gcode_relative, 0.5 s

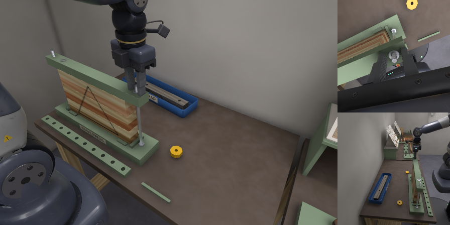R 373 -14 1057, 1 0 -100, -11 -99 0, 30. Base. Camera 26 -363 1363, 64 45 -62, 58 -81 2

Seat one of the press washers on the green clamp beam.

G91 G1 X1.1 Y-1.9 Z50.5 A0.0 B0.1 C9.1 S30.0
